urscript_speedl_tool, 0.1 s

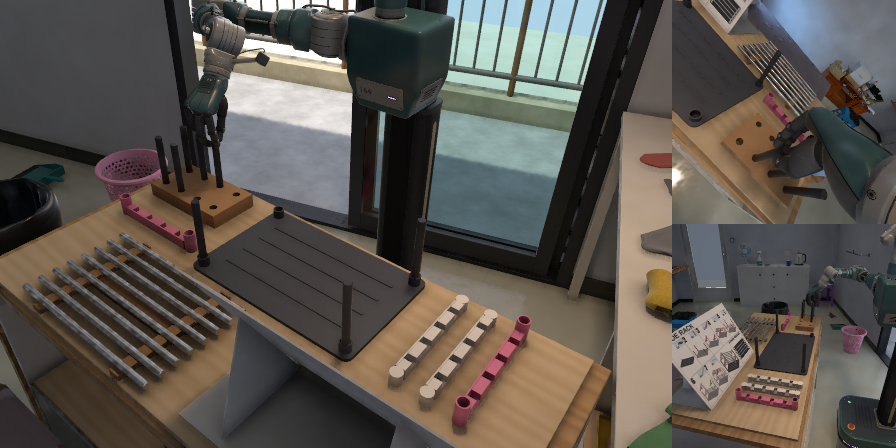R -261 588 1150, 0 100 1, -39 1 -92, 10, tips 15 32 124, 24 54 126, 6 59 126, -10 41 63, -21 40 57. Base. Camera 1536, 1 58 82, 100 -2 0

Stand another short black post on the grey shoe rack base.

speedl(in_tool([0.031, 0.004, -0.088, 0.00, 0.00, 0.00]), a=5)
rq_move(240)
set_thumb([0.000, 0.000, 0.000])
set_index([0.000, 0.000, 0.000])
set_middle([0.000, 0.000, 0.000])
set_ring([0.000, 0.000, 0.000])
set_little([0.000, 0.000, 0.000])
set_base([0.000, 0.000, 0.00])
